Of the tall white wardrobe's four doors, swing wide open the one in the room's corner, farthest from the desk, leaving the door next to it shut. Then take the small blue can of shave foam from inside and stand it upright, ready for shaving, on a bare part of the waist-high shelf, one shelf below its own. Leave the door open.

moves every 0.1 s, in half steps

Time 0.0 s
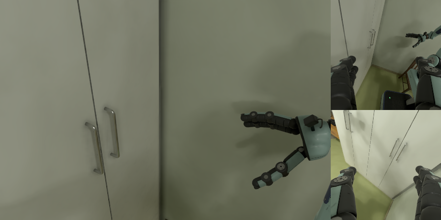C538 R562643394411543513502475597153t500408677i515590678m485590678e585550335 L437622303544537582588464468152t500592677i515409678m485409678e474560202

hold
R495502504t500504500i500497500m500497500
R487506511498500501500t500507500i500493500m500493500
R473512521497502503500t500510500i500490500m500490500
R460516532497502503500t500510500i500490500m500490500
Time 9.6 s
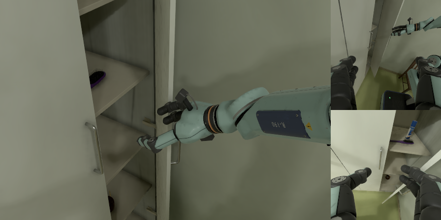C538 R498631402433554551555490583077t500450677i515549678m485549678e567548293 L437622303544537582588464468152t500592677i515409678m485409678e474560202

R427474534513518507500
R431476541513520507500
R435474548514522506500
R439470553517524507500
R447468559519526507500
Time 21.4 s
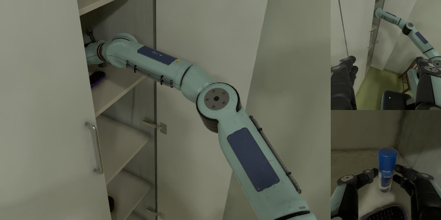C538 R428638508433538564569500572038t500469677i515530678m485530678e538617401 L437622303544537582588464468152t500592677i515409678m485409678e474560202

Ri500496501m500500499
Rt500499500i500496501
Ri500495500m500501500
Rt500504499i500498499m500497500
Rt500512497i500493497m500491498
Rt500519494i500487495m500486496
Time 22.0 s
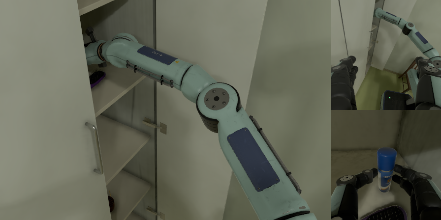C538 R428638508433538564569500572036t500469676i515527678m485528678e538617401 L437622303544537582588464468152t500592677i515409678m485409678e474560202

R500492500t500519494i500485495m500486496
R501472497t500519494i500484495m500485496
R505458494
R510454491
R510466493
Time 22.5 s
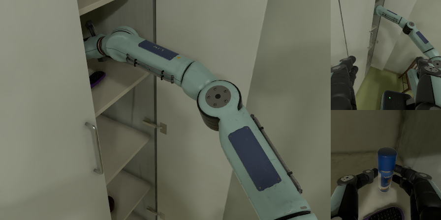C538 R429631507433538564569500572034t500470676i515526678m485527678e539614401 L437622303544537582588464468152t500592677i515409678m485409678e474560202

R505482496
hold
hold
hold
R507488496
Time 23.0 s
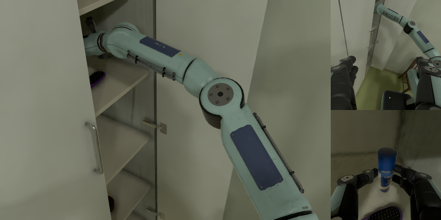C538 R430629506433538564569500572034t500470676i515526678m485527678e540613400 L437622303544537582588464468152t500592677i515409678m485409678e474560202

R518474490503498501500
R540458479
R559454467503496501500
R573466460e595418481
R579484458500496500500
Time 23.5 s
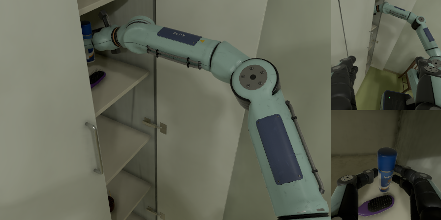C538 R443620499432536563568499574034t500470676i515526678m485527678e556599398 L437622303545537582588464468152t500592677i515409678m485409678e474560202

R586498454500496500500
R593506448500496500500
R598512444500496500500
R597518442
R594528445500498500500
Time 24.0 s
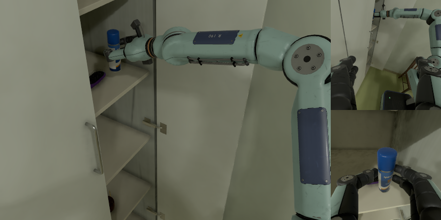C538 R468623486430535562566499575034t500470676i515526678m485527678e577578384 L437622303545537582588464468152t500592677i515409678m485409678e474560202

R588538447
R582554453499496498500e527462454
R574572462497496497500e529484478
R561592474497496497500e521502500
R543602482497494499500
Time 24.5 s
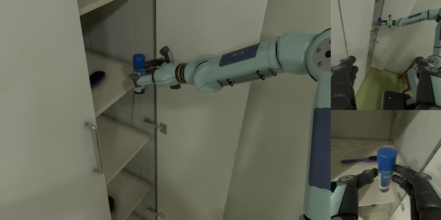C538 R487641475429537560564499577034t500470676i515526678m485527678e583568373 L437622303544537582588464468152t500592677i515409678m485409678e474560202

R525608492497494499500
R513610500497496499500
R500610506497496499500
R488610510497496499500e493566563
R476606516e487576567
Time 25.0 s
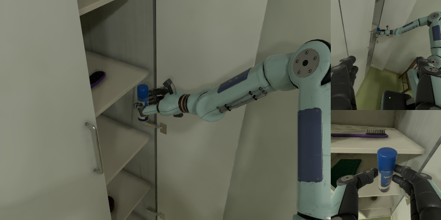C538 R489667476426538556561500580034t500470676i515526678m485527678e583581387 L437622303544537582588464468152t500592677i515409678m485409678e474560202

R465600523498498501500
R455594529
R443586533
R433578534
R426570538499500498500e446584540
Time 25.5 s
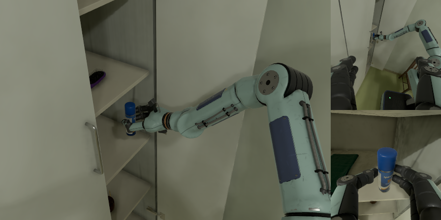C538 R476692484426539555559501580034t500470676i515526678m485527678e573603402 L437622303544537582588464469152t500592677i515409678m485409678e474560202

R424564539e444584534
R428560537e439582527
R436554531e443572518
R449550524e451562511
R466540517502502499500e464548507
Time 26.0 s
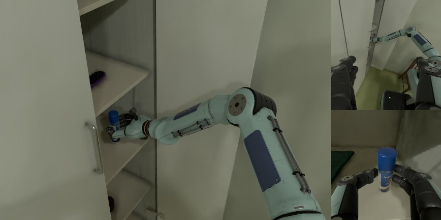C538 R457710493426539554559500581034t500470676i515526678m485527678e560624409 L437622303544537582588464469152t500592677i515409678m485409678e474560202

R478534511e475540506
R490526507500502500500e488526502
R495518504e494518502
R498510501
hold
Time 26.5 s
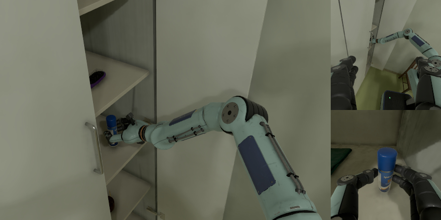C538 R455716495426540555560500580034t500470676i515526678m485527678e556632410 L437622303544537582588464468152t500592677i515409678m485409678e474560202

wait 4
R500496500
hold
hold
hold
R500500500
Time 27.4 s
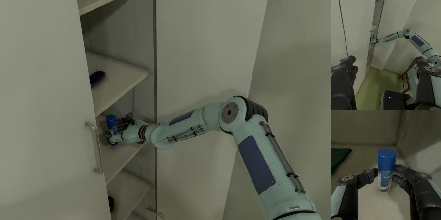C538 R455716495426540555560500580034t500470676i515526678m485527678e556631410 L437622303544537582588464468152t500592677i515409678m485409678e474560202

R500504500
R499508498
R500510500
R500510500
R500512500
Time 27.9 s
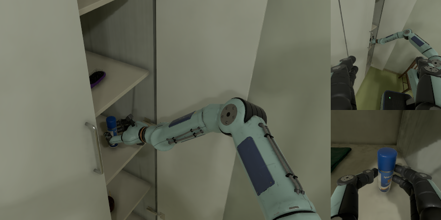C538 R455718495426540555560500580034t500470676i515526678m485527678e556633410 L437622303544537582588464468152t500592677i515409678m485409678e474560202

R500512500
R500510500
R502508499
R501510497
R499510498
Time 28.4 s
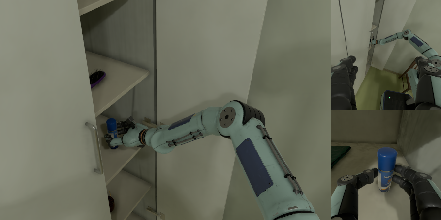C538 R455720495426539555560500580034t500470676i515526678m485527678e555635410 L437622303544537582588464468152t500592677i515409678m485409678e474560202

R499514498
R502500499
hold
R500500500
hold
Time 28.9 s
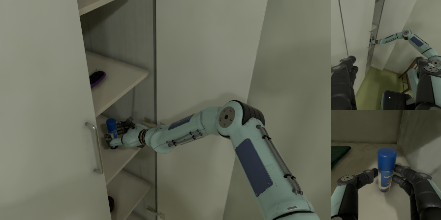C538 R455720495426539555560500580034t500470676i515526678m485527678e555635410 L437622303544537582588464468152t500592677i515409678m485409678e474560202

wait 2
Rt500512497i500490497m500490497
Rt500503499i500498499m500498499
Rt500499500i500501500m500501500
hold
Ri500501500m500501500
Rt500499500m500501500
Rt500497500i500504500m500504500
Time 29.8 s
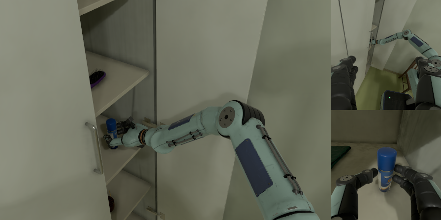C538 R455721495426539555560500580039t500467676i515528678m485529678e555635410 L437622303544537582588464468152t500592677i515409678m485409678e474560202

Rt500493500i500508500m500507500
hold
Rt500497500
R500500500
Rt500501500
R503498497t500498500i500503500m500503500
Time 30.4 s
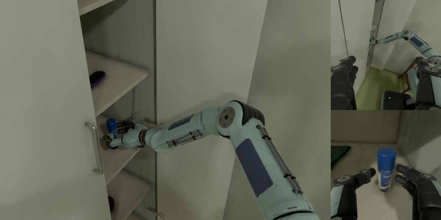C538 R455721495426539555560500580052t500462677i515536678m485536678e555635410 L437622303544537582588464468152t500592677i515409678m485409678e474560202

R513494489t500494500i500506500m500507500
R524490484t500491500i500509500m500510500
R531488480t500490500i500511500m500511500
R536490476
R547488470t500496500
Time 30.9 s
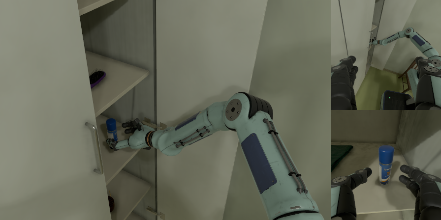C538 R462718489426539555560500580076t500450677i515548678m485548678e559628409 L437622303544537582588464468152t500592677i515409678m485409678e474560202

R560486464e542456495
R575488460499498498500e557456495
R583494457e560458492
R582498460497498499500e556464491
R568500464e548472491
